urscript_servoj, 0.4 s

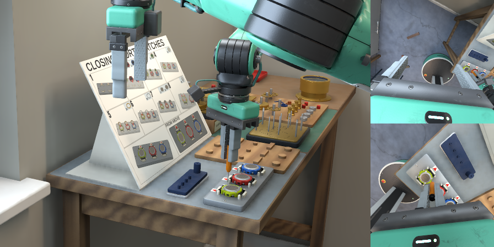R joints 94 30 -96 114 -89 85 -146, 492 -71 95, 0 0 -100, 76 -65 0, 11. L joints 117 37 -100 86 -69 98 -132, 629 217 309, 0 0 -100, 0 -100 0, 110. Torso joints 578. Base. Camera 373 1141 545, 17 -94 -30, -98 -19 4
servoj([1.6364, 0.5274, -1.6784, 1.9896, -1.5563, 1.4821, -2.5498]) # right
rq_move(229) # right
servoj([2.0401, 0.6514, -1.7531, 1.5026, -1.2105, 1.7022, -2.3005]) # left
rq_move(0) # left
set_torso([0.578])
set_base([0.000, 0.000, 0.0000])

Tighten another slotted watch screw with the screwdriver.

servoj([1.6314, 0.5225, -1.6813, 1.9925, -1.5625, 1.4786, -2.5398]) # right
rq_move(255) # right
set_base([0.000, 0.000, 0.0001])
